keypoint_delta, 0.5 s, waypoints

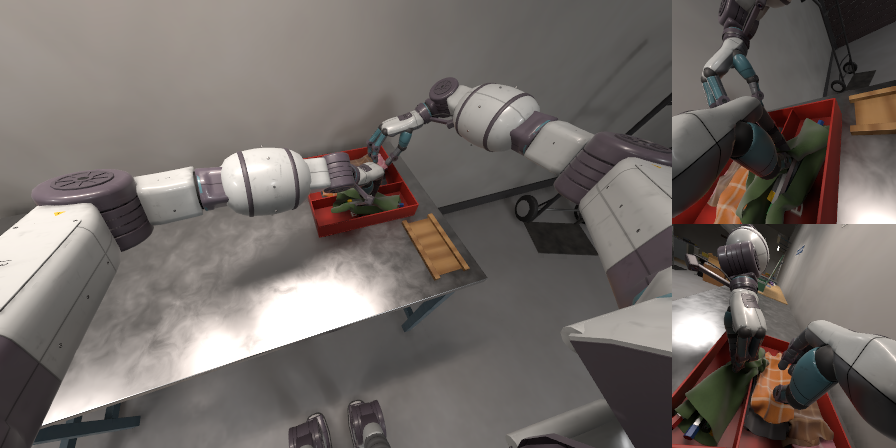R 159 535 656, -28 94 -19, -96 -29 -3, 29, tips 21 33 154, 30 83 155, 6 83 155. L 117 600 550, 13 98 15, -61 20 -77, 0, tips 20 -48 151, 25 -66 153, 8 -56 79. Base. Head -14 54. Camera 673, 0 81 58, 100 0 0

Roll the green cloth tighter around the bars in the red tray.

R542490495522503510512512531t500500500i500500500m500500500 L500501500t505472488i505526488m500500500 B500500500 E501500
